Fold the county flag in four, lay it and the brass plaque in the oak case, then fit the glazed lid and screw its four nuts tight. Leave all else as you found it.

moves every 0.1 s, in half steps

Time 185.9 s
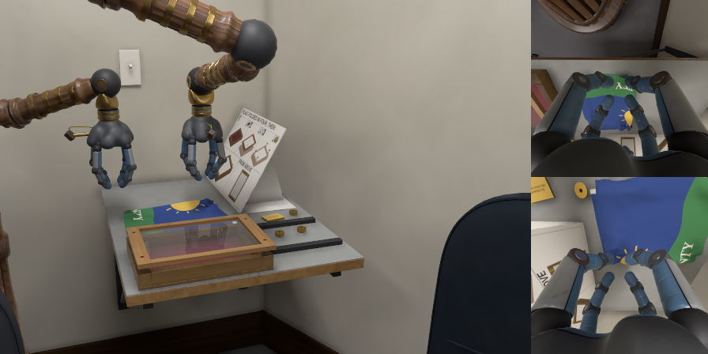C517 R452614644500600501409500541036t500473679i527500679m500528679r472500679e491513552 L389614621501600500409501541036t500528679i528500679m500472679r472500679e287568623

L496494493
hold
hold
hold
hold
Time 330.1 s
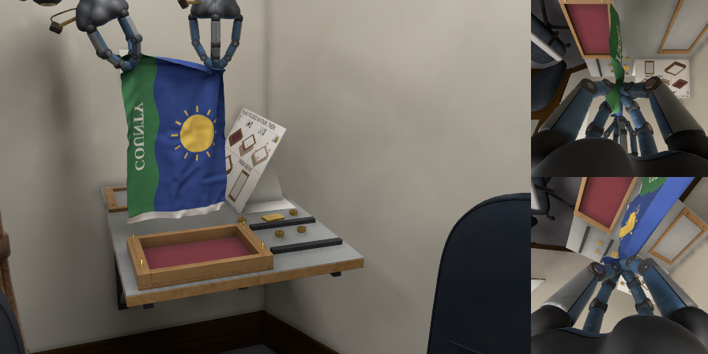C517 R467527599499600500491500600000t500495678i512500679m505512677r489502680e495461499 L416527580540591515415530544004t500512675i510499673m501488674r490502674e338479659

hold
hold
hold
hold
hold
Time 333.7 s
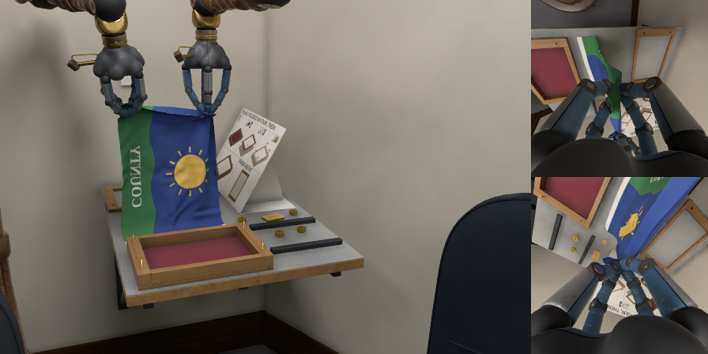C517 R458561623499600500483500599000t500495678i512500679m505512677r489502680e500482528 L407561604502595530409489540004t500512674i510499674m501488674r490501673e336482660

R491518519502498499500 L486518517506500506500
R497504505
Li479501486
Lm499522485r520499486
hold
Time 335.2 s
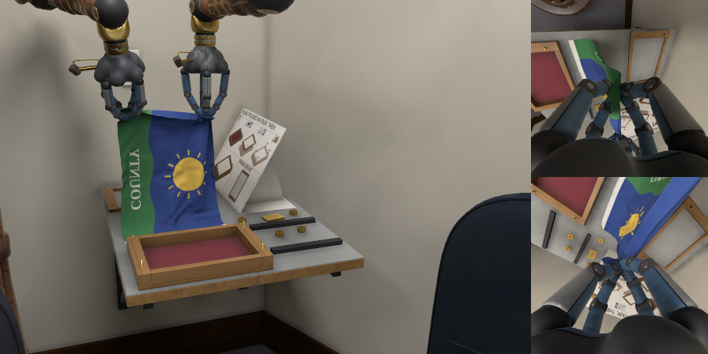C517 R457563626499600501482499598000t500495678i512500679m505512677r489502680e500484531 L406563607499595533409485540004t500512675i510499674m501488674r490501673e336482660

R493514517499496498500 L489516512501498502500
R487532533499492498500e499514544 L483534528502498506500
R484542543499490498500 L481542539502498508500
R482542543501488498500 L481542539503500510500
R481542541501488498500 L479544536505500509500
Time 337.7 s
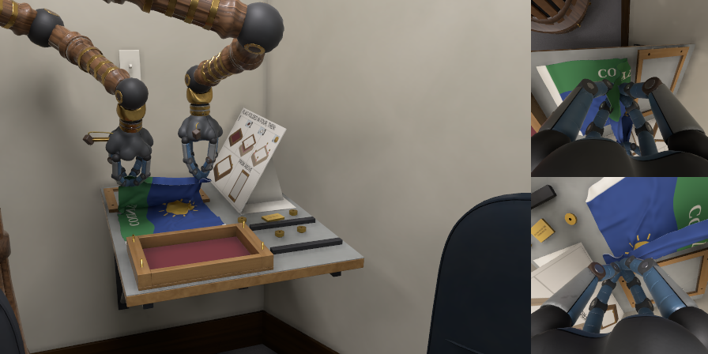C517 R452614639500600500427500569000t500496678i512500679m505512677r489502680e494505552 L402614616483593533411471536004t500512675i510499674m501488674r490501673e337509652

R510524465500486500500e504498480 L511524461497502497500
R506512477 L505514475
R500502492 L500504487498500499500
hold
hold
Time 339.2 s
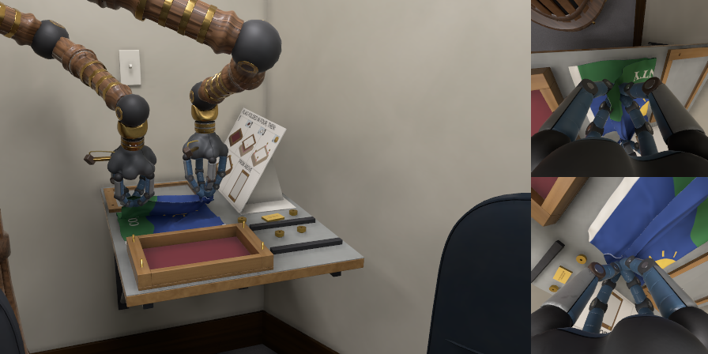C517 R456623626500600500457500590000t500496678i512500679m505511676r489502680e492514536 L407623602487595529411476538004t500512675i510499674m501488674r490501673e343516643

R507520475500520500500e494514479 L504522472499502498500
R509524474500514500500 L504524472499502496500r520499486
R509526476499510498500 L504526474
R508524479501510498500 L504526474498500499500
R508524479502510499500 L504526474498500499500
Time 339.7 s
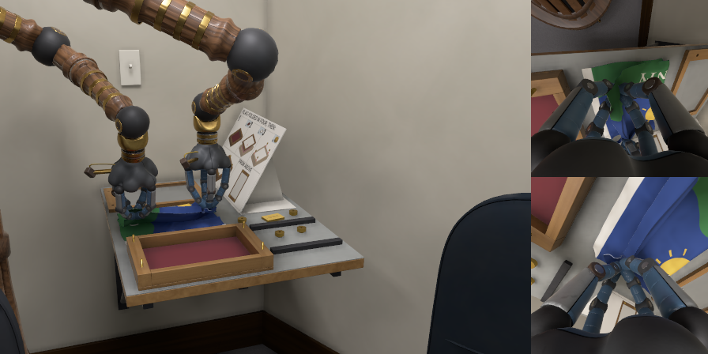C517 R459630619500600499472501596000t500496678i512500679m505511676r489502680e491518529 L410630595489595528410478539004t500512675i510499674m501488674r490501673e345521637

R508524477500510500500 L503526474497500497500e509512483
R508524477499510498500 L503526474
R508524479501510498500 L503524476
R505514488 L501514483
R503504495500502500500
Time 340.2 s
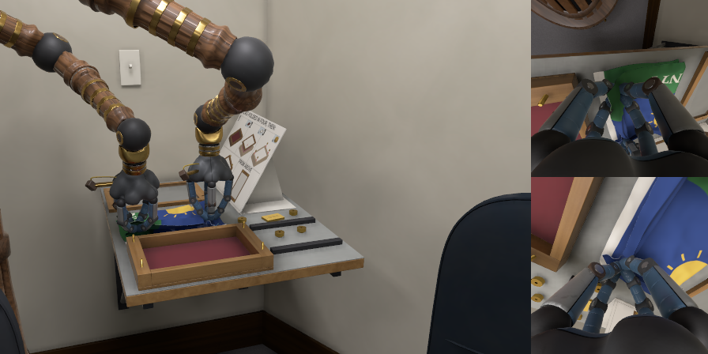C517 R461637613500600500481500598000t500496678i512500679m505511676r489502680e488522524 L412637589490596526410480539004t500512675i510498674m501488674r490501673e348524632

R500498500
hold
hold
hold
R501500498501484498500 L496502495
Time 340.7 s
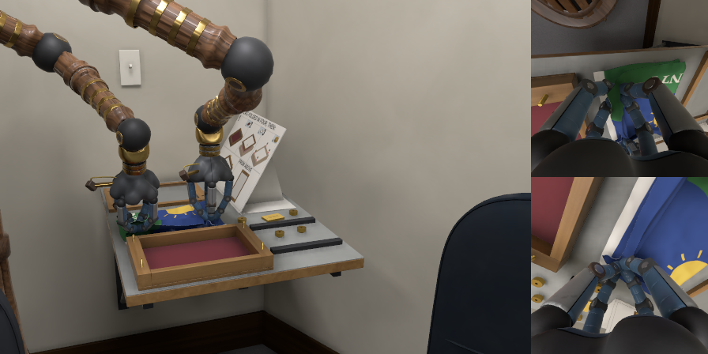C517 R461637613500600500482500598000t500496678i512500679m505511676r489502680e488522524 L412637589490596526410480539004t500512675i510498674m501488674r490501673e348524633

R503502497501468498500 L496504495499500498500
R503502495500462500500 L496504495
R503502495500462500500 L496504495
R501502496502462499500 L496504495498500501500
R501502496502464499500 L496502495
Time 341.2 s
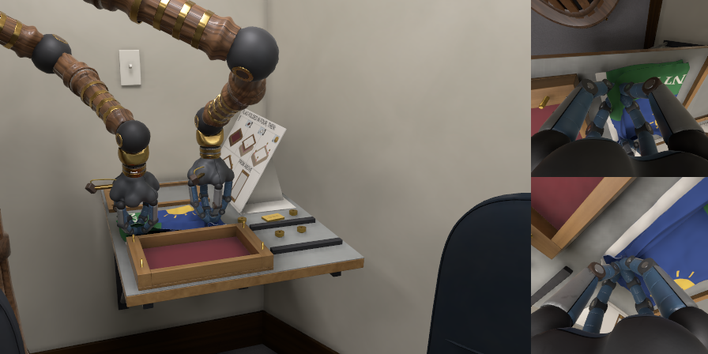C517 R461638612500600500451500587000t500496678i512500679m505511676r489502680e491516527 L412638588491596526410481539004t500512675i510499674m501488674r490501673e347525632

R501500496500476500500e509480516 L497502497
L497500497
hold
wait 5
Rt500518487i471500479m496477484r531498478 Lt500489493i482501488m499518488r517499489
Rt500499497i489500490m496493493r512498489 L497498497t500500498i496501496m499505496r503499497
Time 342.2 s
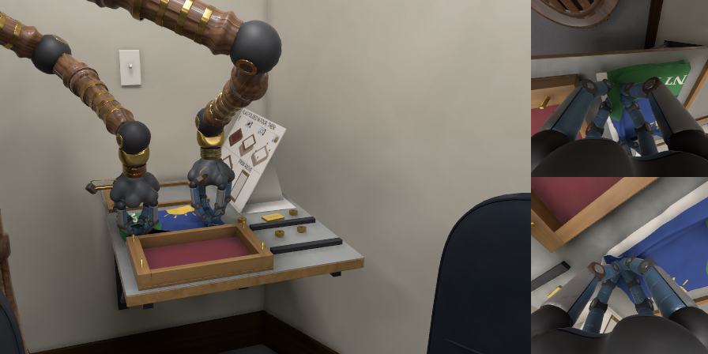C517 R462639612500600500442500582000t500496678i512500679m505511676r489502680e492514528 L412639588491596525410481539004t500512675i510499674m501488674r490501673e347525632

Rt500484500i510500498m496511501r489498498 Lt500513503i513501503m499488503r486499504
R498496499t500475503i517500500m496518503r480498501 Lt500516504i519501505m499482505r481498506
R498496499t500480502i518501501m496520505r481499501 L498498499t500518504i521502506m499480505r479498506
R498496499t500488501i512500502m498512503r488499501 Lt500509502i512501503m500489503r489499503
L499496498t500503500i504500501
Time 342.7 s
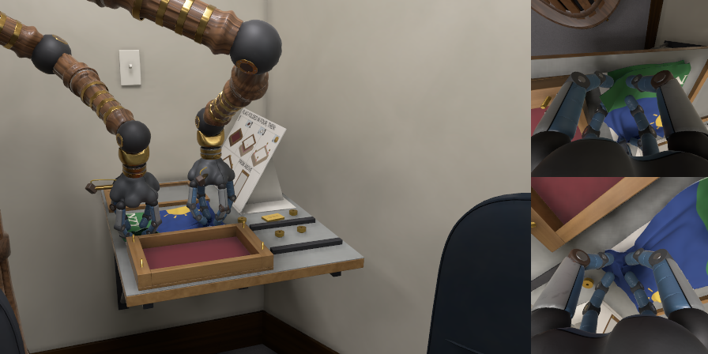C517 R462638612500600500442500582038t500472679i529500678m500529679r471500679e492513528 L412639588491596525410481539042t500531679i530500679m500470679r470500679e347525632

Lt500499500m500501500
hold
R497496497 L498498499r501500500
hold
L498496499
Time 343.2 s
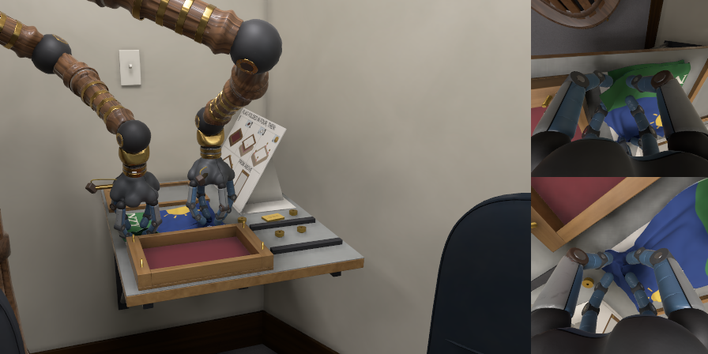C517 R462638612500600500442500582040t500470679i530500679m500530679r470500679e493513528 L412638588491596525410481539040t500530679i530500679m500470679r470500679e348525632

hold
L499498498
R498496499
hold
hold
hold
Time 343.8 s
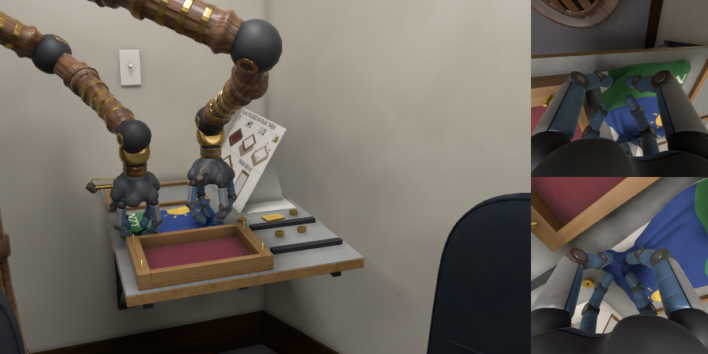C517 R462638612500600500442500582040t500470679i530500679m500530679r470500679e493513528 L412638588491596525410481539040t500530679i530500679m500470679r470500679e348525632

R499482496 L496480495
R500466494 L498462492
R500458494 L500456492
R501458491 L500458492e512476505
R504460486499498498500 L495456497501502502500
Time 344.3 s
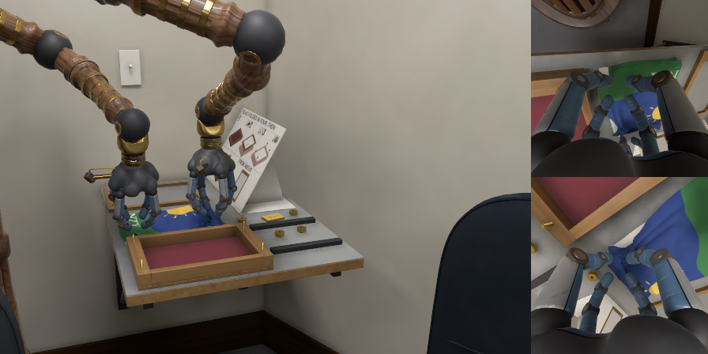C517 R462631611500600501442500582040t500470679i530500679m500530679r470500679e494508525 L412631586491596525410481539040t500530679i530500679m500470679r470500679e348521634

R505462475500494500500 L488458508498504501500
R508464458500488500500 L473460527494508500500
R512464442498484501500 L458464546489514499500
R515464433498484501500 L449466557489518499500e437470574
R516464430500484500500 L448468562487518500500e434468570
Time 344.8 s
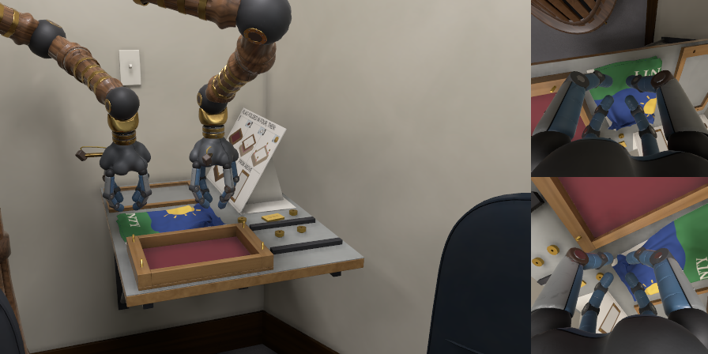C517 R466620598501600500434500575040t500470679i530500679m500530679r470500679e496496514 L405619595494598520415485550040t500530679i530500679m500470679r471500679e338515648

R518466428500482500500 L448470562488518502500e428470566
R516468430498482501500 L449470559488516502500e426472558
R514472442498486501500 L457474551490514501500e435474547
R511478455498488501500 L466480540492510500500e450478534
R504488474 L482488522496506501500
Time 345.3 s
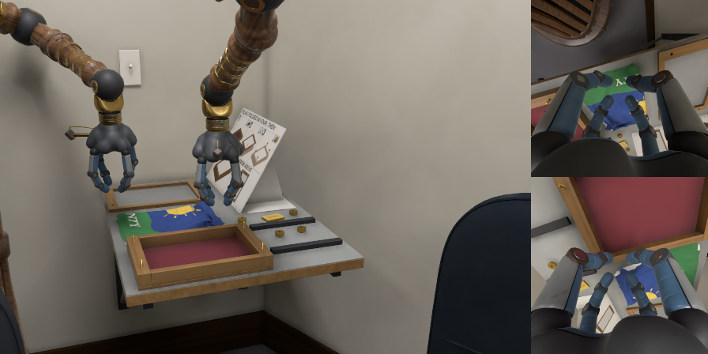C517 R470613582501600500423500564040t500470679i530500679m500530679r470500679e495482500 L393612610497599510423491563040t500530679i530500679m500470679r471500679e319507664

hold
R498498499500500500500 L498500499500500500500
hold
R498498499
hold
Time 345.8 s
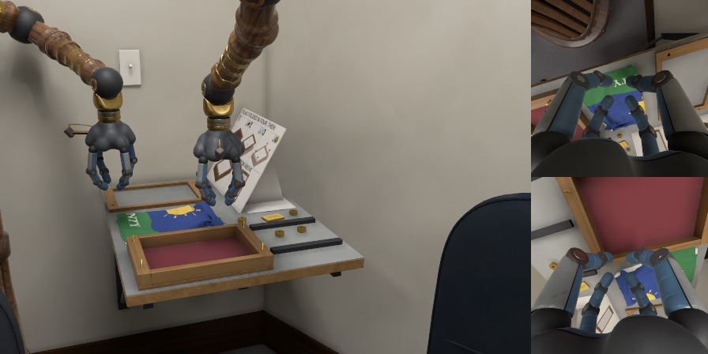C517 R470612581500600500423500563040t500470679i530500679m500530679r470500679e495481499 L392612611497599510423491564040t500530679i530500679m500470679r471500679e318506664

Le492526494
Le478550490
Le474560485
Le474560483
Le477558480
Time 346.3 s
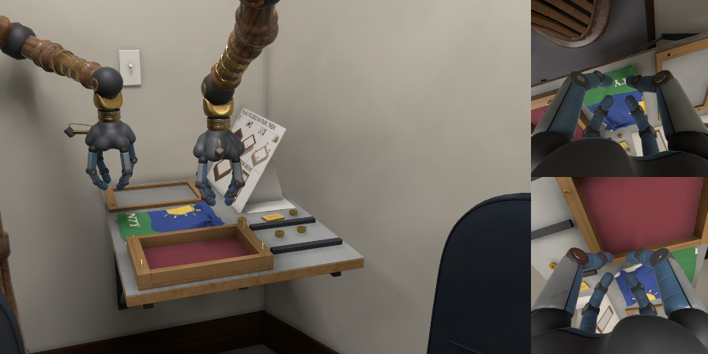C517 R470612581500600500423501563040t500470679i530500679m500530679r470500679e495481499 L392612611496599509423491564040t500530679i530500679m500470679r471500679e311518662

Le478558477
Le480556475
Le482554474
Le483554472
Le484554467
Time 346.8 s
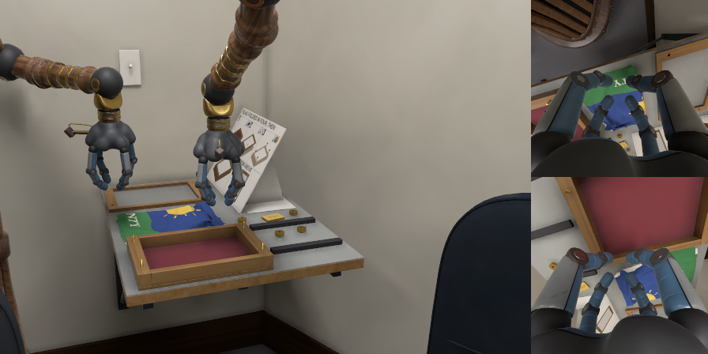C517 R470612581500600500423500563040t500470679i530500679m500530679r470500679e495482499 L392612611496599509423491564040t500530679i530500679m500470679r471500679e305533656

Le485552465
Le487550464
L498500499e489546464
Le495530476
hold
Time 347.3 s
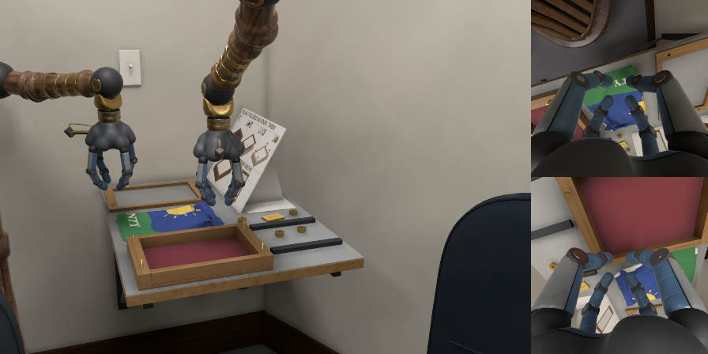C517 R470612581500600500423500563040t500470679i530500679m500530679r470500679e495482499 L392612611496599510423491564040t500530679i530500679m500470679r471500679e300546647

hold
hold
R474502512 L513504523
R447506526 L530510549
R428512539 L544516570
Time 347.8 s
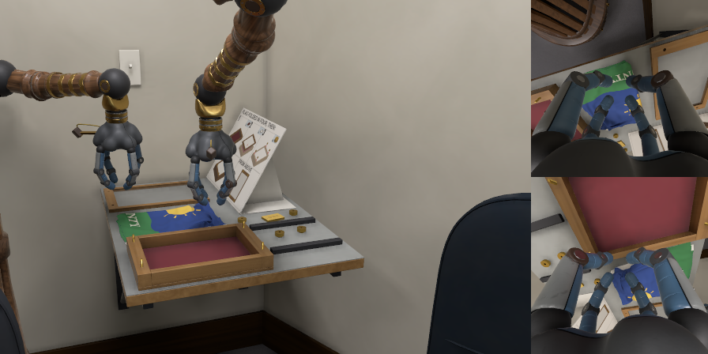C517 R463613584500600500423500563040t500470679i530500679m500530679r470500679e495485502 L397614618496599510423491564040t500530679i530500679m500470679r471500679e302545648

R421516543 L553522578
R421524543500496500500 L559526572498502499500
R427530541500492500500 L561530557495504497500
R434538537500490500500 L565534541492508494500
R439542533501488502500 L566538530491510492500e550484487
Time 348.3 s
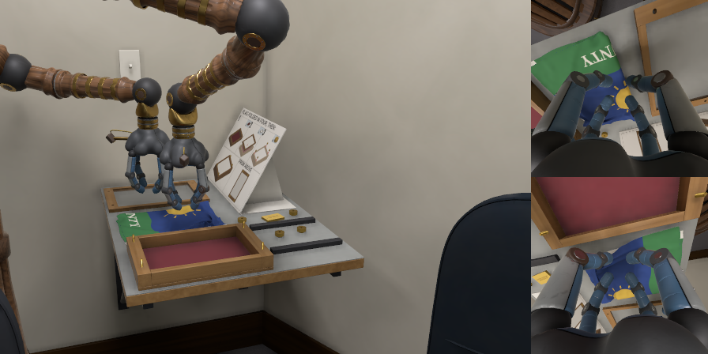C517 R446621595500600499420501560040t500470679i530500679m500530679r470500679e496501519 L413622633496600505425494566040t500530679i530500679m500470679r471500679e313540647

R450540528502488501500 L556534520492508494500
R463532522502490499500 L544528514494506494500
R478516511 L525514505496504495500
R492502502500498500500 L506502500
hold
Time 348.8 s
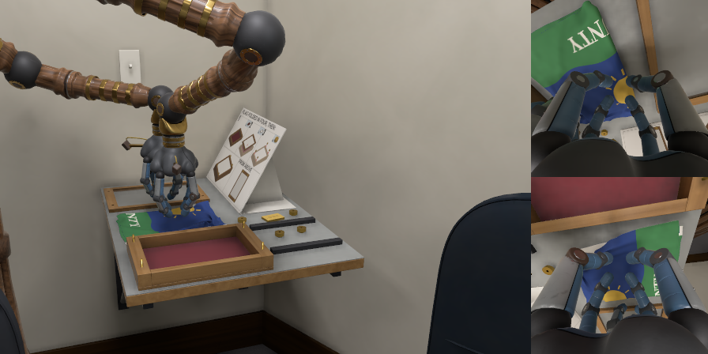C517 R438628600500600500416500554040t500470679i530500679m500530679r470500679e494509528 L423628637499600500429499570040t500530679i530500679m500470679r471500679e321538644

hold
R498518499 L498520499
R498540499 L498540499
R498548499502500499500 L497548497
R498542499 L498544499501500498500
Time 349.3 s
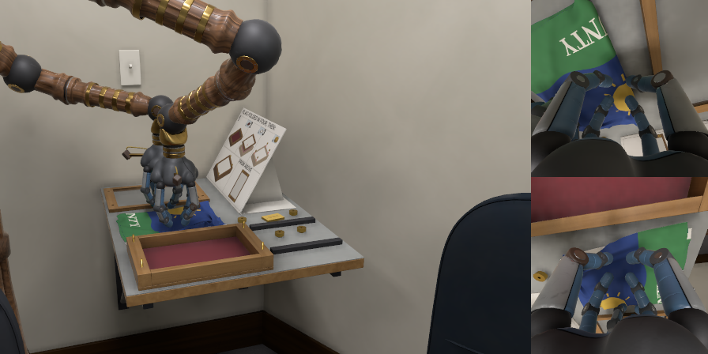C517 R438636600500600500416500554040t500470679i530500679m500530679r470500679e493513528 L423636637500600500429500570040t500530679i530500679m500470679r471500679e321540642

R498532499 L497532497
R497522497 L498522499
R497516497 L498518499
R498514499 L498514499
R498508501 L498506499
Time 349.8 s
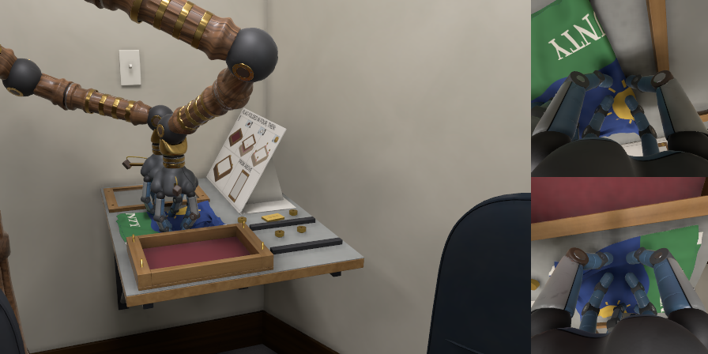C517 R438642600500600500416500554040t500471679i530500679m500530679r470500679e491517529 L423642636500600500429500570040t500530679i530500679m500470679r471500679e322543639

hold
Rt500499500
Ri499500500
L498502499m500499500
R499502498 Lr499501500
R499504498 L498504499
hold
Ri501501500m501500500 Li500500501
hold
Rt500498501r500501500 L498506501
hold
Li502500501
Ri501500501r501500500
L496504499m499498501
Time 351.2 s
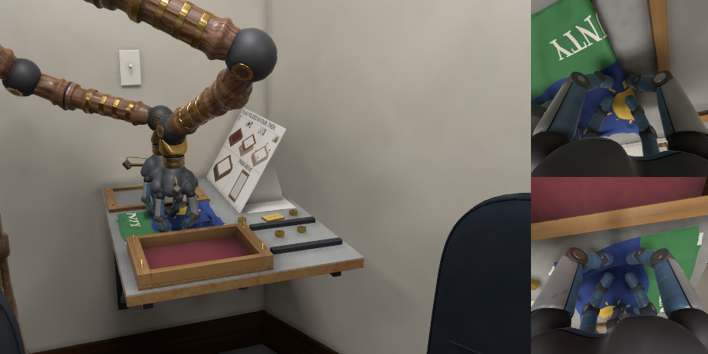C517 R438642600500600500416500554039t500471678i530500679m500530679r470500679e491518529 L423642636501600500429500570040t500530679i528500678m500471678r471500679e322543639

Li503501501
Rr500500501 Li503501502
Rt500501501i498500500m500498500r502500500 Lt500497500i500501501m500501501r501500500
R498504501t500504500i495500500m500495500r505500500 L498504499t500495500i497500501m500504501r504500501
Rr505500500 L497506497t500495500i496500501
R498504501t500504500i495500500m500495500r505500500 L497506497t500495500i496500500m500505500r505500500
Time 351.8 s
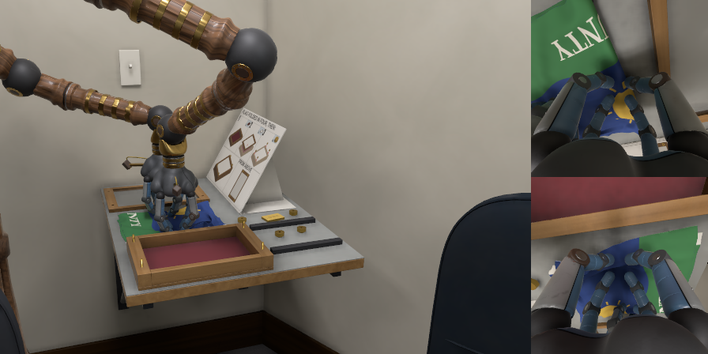C517 R437642600500600500416500554034t500474678i527500679m500527679r473500679e491518529 L423642636501600500429500570034t500526679i527500679m500473679r472500679e322543639

R498504501t500504501i495500500m500495500r505500500 L497504497t500495500i495500500m500505500r506500500
R498504501m500495500r505500500 Lt500495500i495500500m500505500r506500500
R498504501t500504500i495500500m500495500r505500500 L497506497t500495500m500505500r505500500
R498504501t500505500i495500500m500494500r506500500 L497506497t500495500i495500500m500506500r506500500
Ri495500500m500494499r506500499 Lt500495500i495500500m500500499r506500500
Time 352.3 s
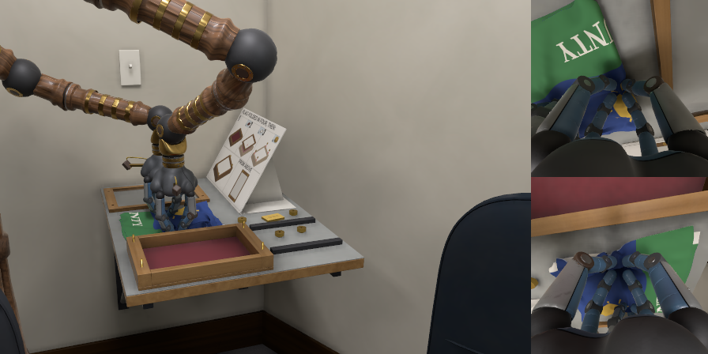C517 R437642601500600501416499554021t500481679i520500679m500522680r479500680e491518530 L424642635501600500429501570020t500518679i520500679m500479679r481500679e322543639

Rt500504500i495500500m500494499r506500499 L498504499t500494500m500499500r506500500
R499506498t500505500i495500500m500493499r507499499 Lt500494500i495501500r506499500
R499504498i494500499m500498499 L498506499t500494499i495501500r506500499
Rt500505500i494500499r506499499 Lt500493499r507500499
Rt500505500i493500499r506499499 L497506497t500498499i494502500r502501499
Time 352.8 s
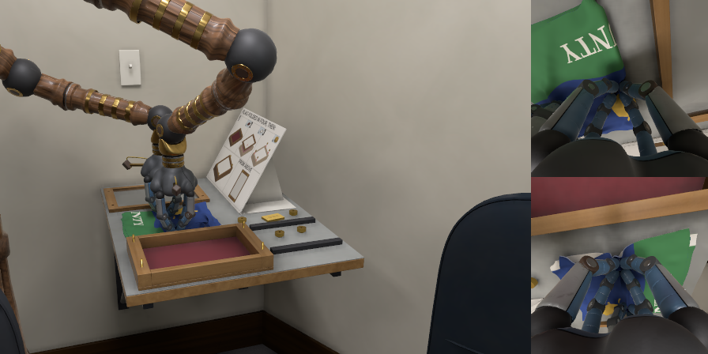C517 R437642602500600501416499554011t500486679i515500679m500517679r485501679e491518530 L424642636501600501429500570016t500513680i515499679m500478679r486499680e323543638

Rt500501499i497500498m500498499r503499498 L497506497i494502500
Rt500509494i485499491m500485493r515499491 L497506497i493502499
Rt500518489i473499483m500473485r527499483 Lt500488494i488501492m500512494r515501492
Rt500523486i466499477m500468479r534499477 L498504499t500480489i477501484m500523487r527501484
Ri467499477 Lt500473483i468501475m500531480r536501475
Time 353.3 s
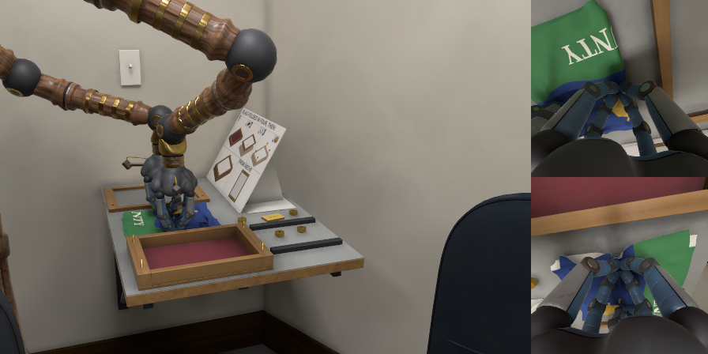C517 R437642601500600501416500554006t500488678i513501679m500514678r487501679e491518530 L423642635500600500429500570010t500512680i512497680m499482677r487498680e323543638

Li469503477m501525483r534502476
Lt500476484
hold
hold
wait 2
R499486498 L498486499
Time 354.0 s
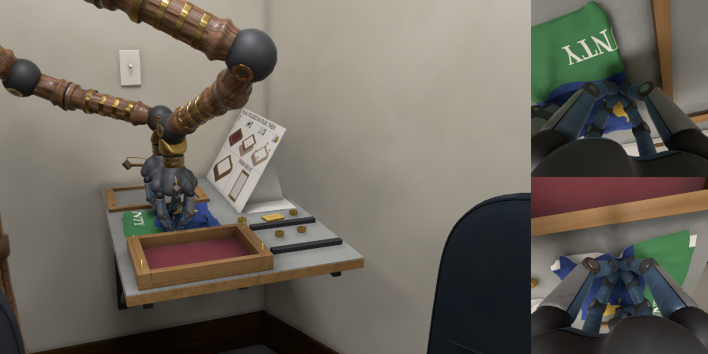C517 R437642601500600501416500554004t500489679i512501679m501513678r488502679e491518530 L423642635501600501429500570006t500511679i511496679m499485676r488497679e322543638

R499468498 L498468499
R499460498t500521486 L498456501
R497458497 L496456499
R497456497 L498456499
R498456499 L498456499
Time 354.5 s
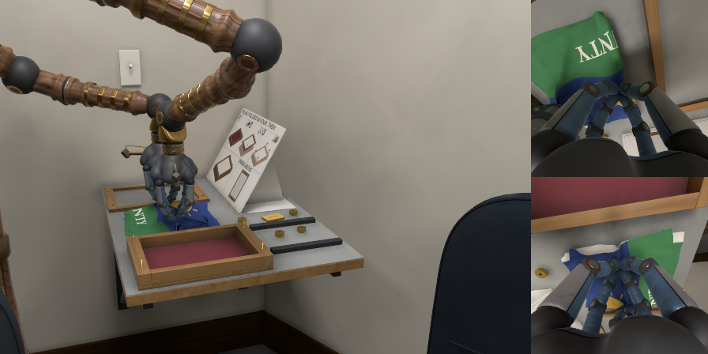C517 R437632601500600501416500554000t500490678i512502679m500510676r488503679e493512528 L423632635501600501429500570005t500510679i511496679m499485675r488497679e320541642

R499458498 L498458501
R499458496 L498458501
R498458499 L496458501e505480515
R498462499 L496462501
R497478497 L498478499
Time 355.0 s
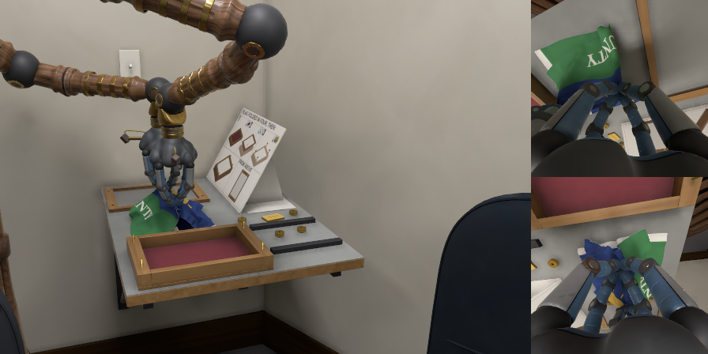C517 R437622601500600501416499554000t500490678i512502679m500510676r488503679e495505527 L423622636501600501429500570005t500510679i511496679m499485675r488497679e319537646

L498492499
hold
hold
hold
hold
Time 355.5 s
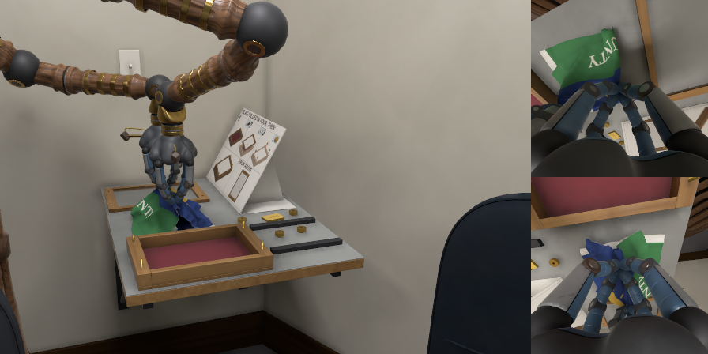C517 R437620601500600501416500554000t500490678i512502679m500510676r488503679e496505527 L423620636501600500429500570005t500510679i511496679m499485675r488497679e320537646

hold
hold
hold
hold
hold
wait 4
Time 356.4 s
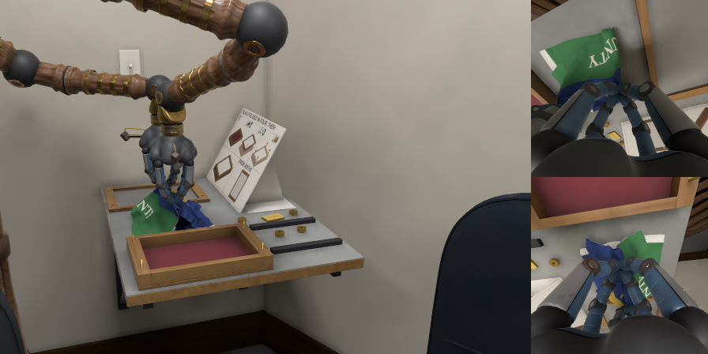C517 R437620601500600501416500554000t500490678i512502679m500510676r488503679e496505527 L423620636501600500429500570005t500510679i511496679m499485675r488497679e320537646

hold
hold
hold
R498508501 L497508503496500499500
R497518503 L495516506493500496500
R495524504 L494520506491500497500
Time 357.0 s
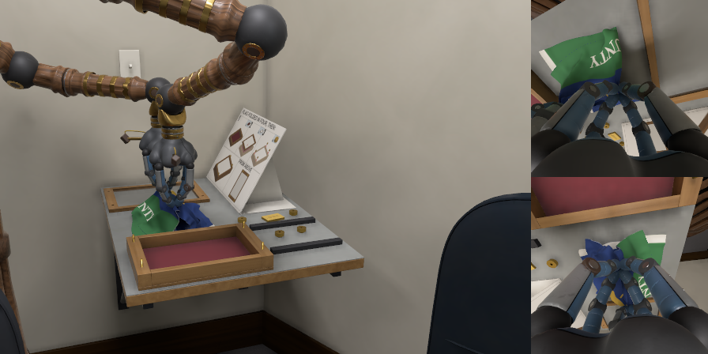C517 R437623602500600501416500554000t500490678i512502679m500510676r488503679e495506528 L423623636502600497429504570005t500510679i511496679m499486675r488497679e319538645

R495524504 L495520506491500497500
R497522503 L495520506490500495500
R497522503 L495520504492500494500
R495522504 L495520504493500496500
R495522504 L495520504491500497500
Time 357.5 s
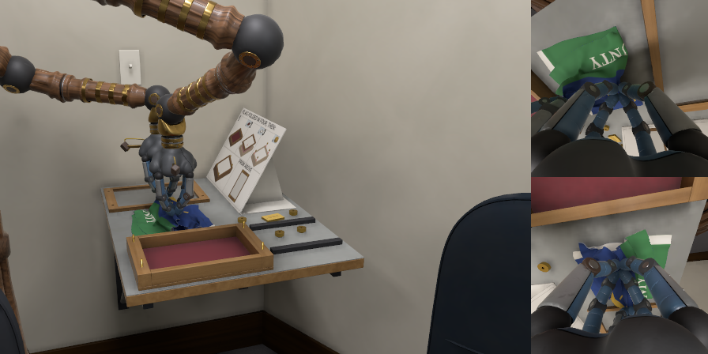C517 R436630603500600500416500554000t500490678i512502679m500510676r488503679e494511530 L423629638505599488429512570005t500510679i511496679m499486675r488497679e316541644

R497522505 L495520506491500497500
R497522505 L495522506491500497500
R495522504 L495520504492500494500
R495522504 L495520506492500494500
R495522504 L495520506491500497500
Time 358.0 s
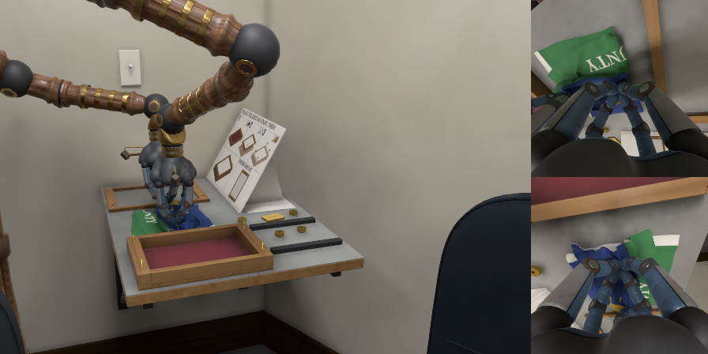C517 R436636605500600500416500554000t500490678i512502679m500510676r488503679e492515532 L422634639508598480430520568005t500510679i511496679m499486675r488497679e314544643

R497522503 L495518504491500497500
L496510501
R498502499
hold
hold
hold
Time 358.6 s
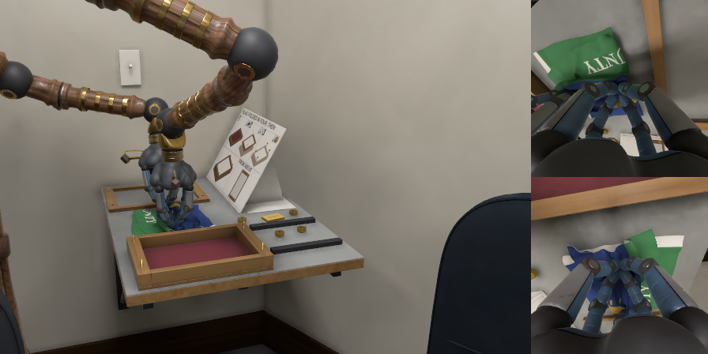C517 R436639605500600501416500554000t500490678i512502679m500510676r488503679e491517533 L422637639510597476430524567005t500510679i511496679m499486675r488497679e314545642

hold
hold
L498498501
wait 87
R496486501502500501500 L498498499496500499500
R493472504507500502500 L496498499493500496500
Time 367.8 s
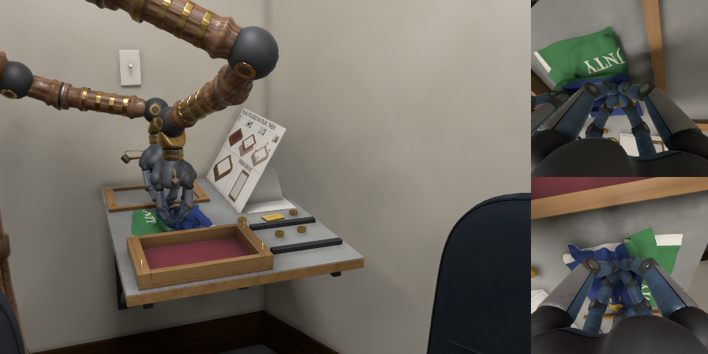C517 R436637606499600502416498554000t500490678i513501679m500509676r488503679e491517532 L422637640510596474430525567005t500510679i511496678m499486675r489496679e315545642

R493466504509500503500 L496496499490500495500
R491468505509498503500 L498496499490500495500
R490470509509498503500 L498498501491500497500
R490474514511500503500 L498498501489500497500
R489482518514500506500 L498498501490500495500
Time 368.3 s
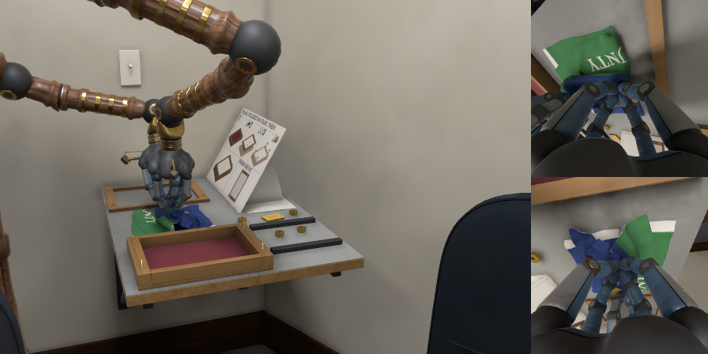C517 R433629609496599512415490552000t500490678i513501679m500509676r488503679e492514527 L422637640514593465431534564005t500510679i511496678m499486675r489496679e314546641

R487492521517500507500 L496498499493500496500
R486498523517500507500m500475482 L495496497493500498500
R488500522516500505500 L498494499493500498500
R489504520516502505500 L498496499493500496500
R489508518516500505500 L498496499493500498500
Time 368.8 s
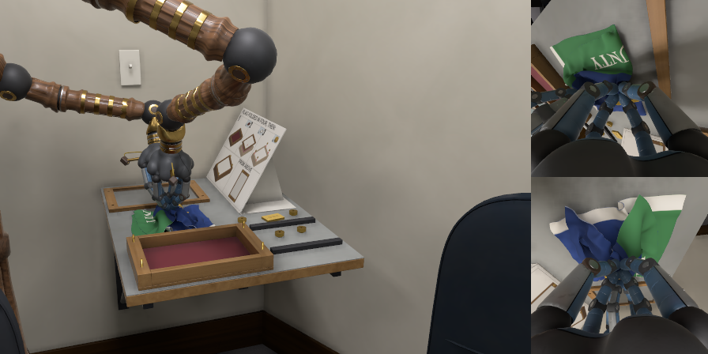C517 R431630616490596526417478550000t500490678i513501679m500509676r488503679e490517520 L422636639516590459432541561005t500510679i511496678m499486675r489496679e313546641

R491512511511500503500
R495516506 L498496501499500498500
R496518501 L498498499
R496516499
R498508499
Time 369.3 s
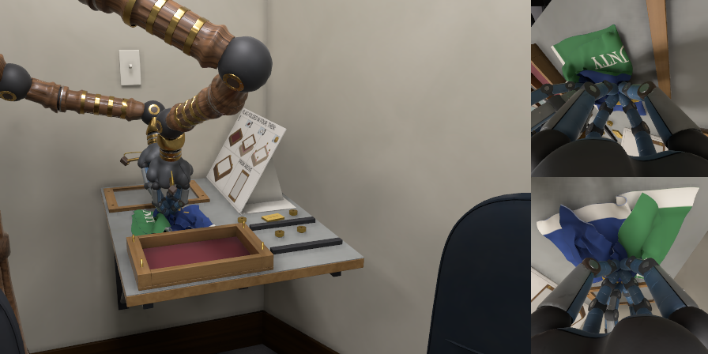C517 R430634618489595529417475550000t500490678i513501679m500509676r488503679e488522518 L422636640517589458432541561005t500510679i511496678m499486675r489496679e313546641

R499502498
hold
R498498499
hold
hold
hold
hold
hold
hold
hold
hold
hold
Lm501523485
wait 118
R503492489493500498500 L498498499507500502500e508490506
R506488479484500495500 L497500497514500506500e509488508
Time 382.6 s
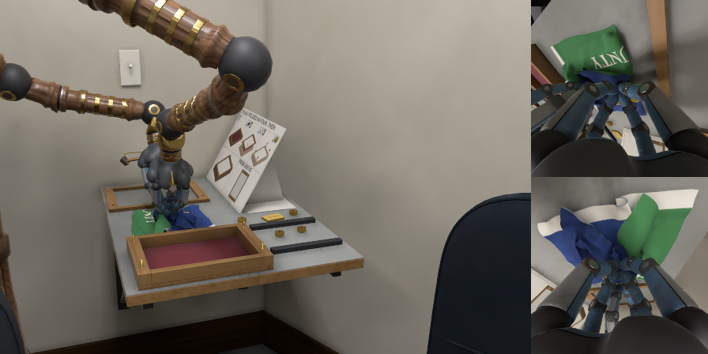C517 R430634617490596528417477550000t500490678i513501679m500509676r488503679e488521519 L422636639516590459432540562005t500511679i511496678m499486675r489495679e313546641

R507488475481500493500 L497502497517500507500
R507492475481500493500 L499502496517500507500
R507496475481500493500 L499500498516500505500
R508502477483500493500 L499502496514500504500
R506510479486500494500 L498502499511500503500
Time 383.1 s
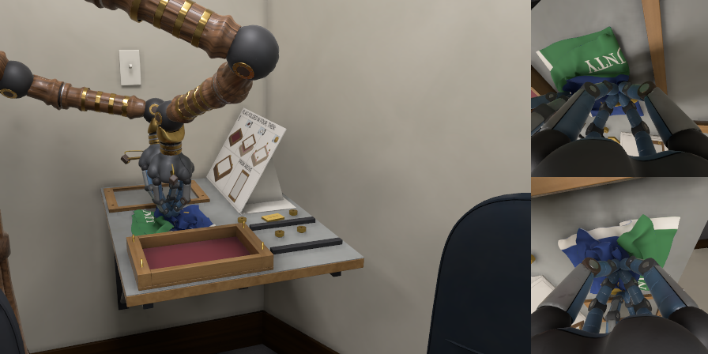C517 R433633610495599513416489553000t500490678i513501679m500509676r488503679e491516527 L422637640511595472430527566005t500511680i511496678m499486675r489495679e314545642

R507514481486500494500 L498500499509500503500
R505516482486500496500 L497502497509500503500
R505514484488500495500 L499502496509500503500
R503508489
R501500496498500499500
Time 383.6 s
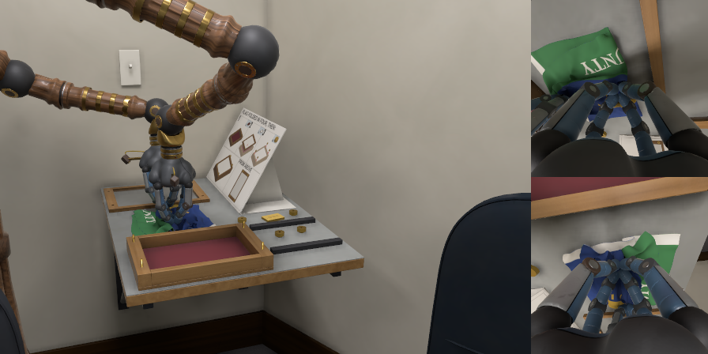C517 R435637605500600501416499553000t500490678i513501679m500509676r488503679e491516532 L422638640508598481430519568005t500511680i511496678m499486675r489495679e316544642

R498498499
hold
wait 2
Rt500517488i471499480m500479485r528497480 Lt500480486i474504481m501519487r528504480
Rt500503494i489499490m500494494r511497490 Lt500495493i491504491m501506495r510504490
Rt500486500i509499498m500513501r489497499 Lt500513499i511504499m501490502r487504500
